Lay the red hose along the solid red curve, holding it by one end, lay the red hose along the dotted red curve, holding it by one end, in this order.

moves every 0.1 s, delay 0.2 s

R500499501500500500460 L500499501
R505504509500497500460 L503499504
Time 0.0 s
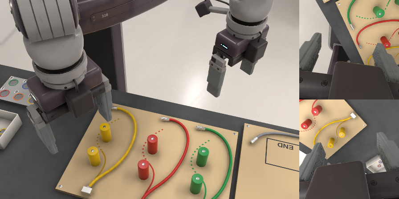C548 R471609329500600500422500437094e457496368 L543620369500600501422501437094e532507410

R514512521500492500460 L507499507
R521517530500489500476 L511500511
R524520535500487500500 L515500514
R526523537500486500500 L517499515
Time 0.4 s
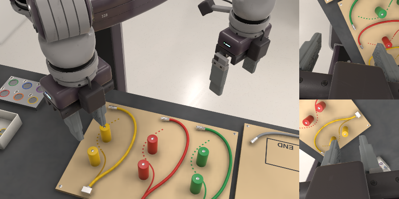C548 R476614336500600500429500429030e461497369 L546620371500600501422501438094e534506411

R525524536500486499500 L517499515
R524525536500487499500 L516499515
R524526536500487499500 L516499515
R524527535501486499500 L517500515
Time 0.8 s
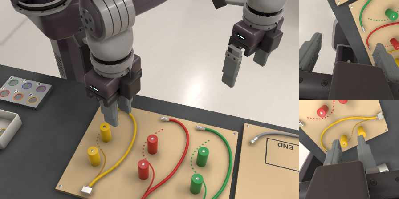C548 R488625351499600499445499416030e473503370 L554620377500600501422500438094e538505414

R524528534501487499500 L517500515
R523529533500488499500 L516499515
R522530533500487499500 L516499515
R522530533501487499500e524530520 L516499515e505500502
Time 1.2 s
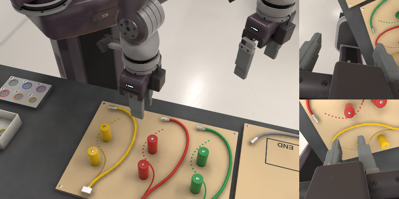C548 R499638365499600499463499407030e488513374 L561620384499600501422500437094e543504417

R522531533501488499500e518532524 L516500515e505499501
R518528529500490499500 L514499513
R515523523500491499500 L511499511
R510515515500494499500 L507499507
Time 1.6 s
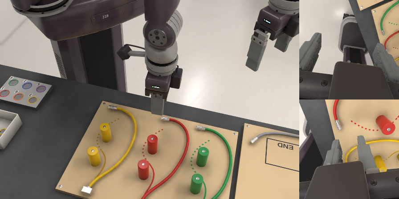C548 R509652379499600500480500402030e498526383 L569620390499600501422500438094e547504420

Re494508506 Le502500500
hold
L498499500
hold
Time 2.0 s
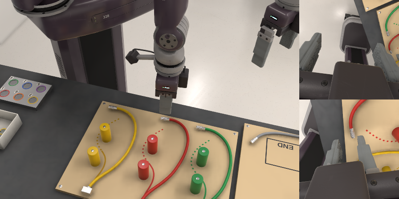C548 R511656382500600500486500401030e498530387 L571620391499600501422500437094e548504421

R500500500
R500502500
R499509499
R498515498
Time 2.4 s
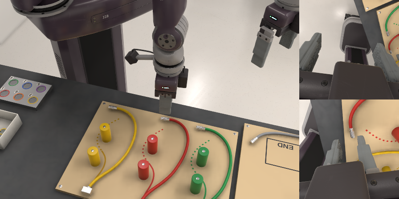C548 R511656382500600500485500401030e498530386 L571620391500600501422500437094e548504421

R499516498e500517497 Le500500499
R499515498e499516497
R498514499e501514498 Le499501500
R499512500
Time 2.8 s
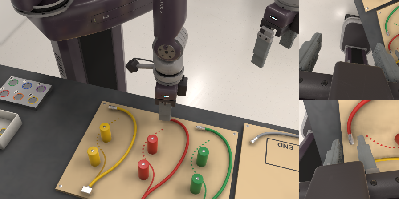C548 R511663381500600500486500401030e499537385 L571620391500600501422500437094e548504421

R499508501
R499504501
hold
R499500500
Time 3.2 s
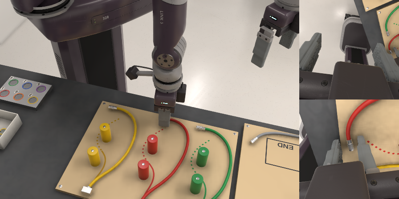C548 R511667381500600500485500401030e500541385 L571620391500600501422500437094e548504421

R499500500500500500470
hold
hold
hold
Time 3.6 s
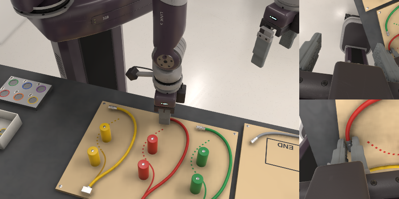C548 R511668381500600500486500401009e500542385 L571620391500600501422500437094e548504421

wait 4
R499499501
hold
hold
R498497500
R497491501501503501500
R495484501501507504500e502486498 Le500500499
R493477502502511507500
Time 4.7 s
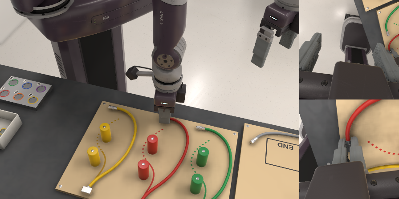C548 R511667381499600500485500401009e500540385 L571620391500600501422500437094e548504421

R492471502502514509500
R491469501501515510500
R489470501500515510500
R489470499500516509500
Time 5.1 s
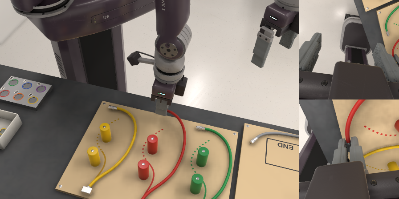C548 R508656382490599504467500405009e499530385 L571620391500600501422500437094e548504421

R489470497500517509500
R488471496500516509500
R488471494500516509500
R487471492500516508500
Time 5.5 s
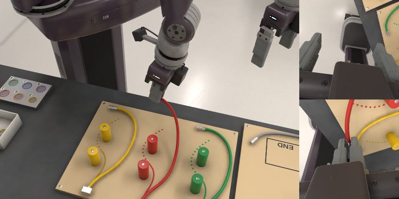C548 R504644381480598507448496415009e495522385 L571620391500600501422500437094e548504421

R486470492499517508500
R485470491499517508500
R484473491499516508500
R484477491499516507500
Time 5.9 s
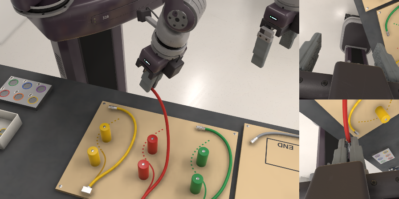C548 R498630378470594514427487432009e487512382 L571620391500600501422500437094e548504421

R483482493499516506500
R482489495497517505500
R481496497496517505500
R481503500496517504500
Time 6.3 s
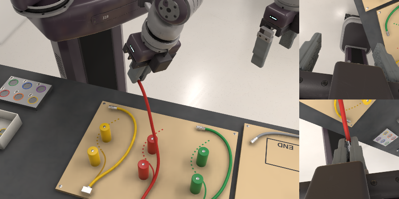C548 R491621374467592521414480453009e481507380 L571620391500600501422500437094e548504421

R482508503495517503500
R484512507494516504500
R487515511493515505500
R492518515492515505500
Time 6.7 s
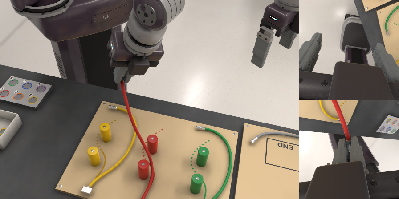C548 R483623375467591524406472479009e479508378 L571620391500600501422500437094e548504421

R497522519491515505500
R503530521489514503500
R509538522487513501500
R514539522487513499500
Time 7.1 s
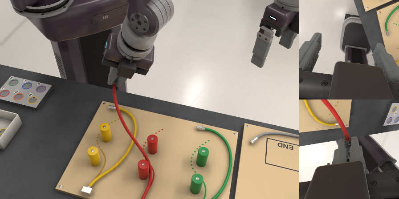C548 R480631381464591521407463501009e484512379 L571620391500600501422500437094e548504421

R518535520488513498500
R522529516489514496500
R526524512491515495500
R528520508492516494500
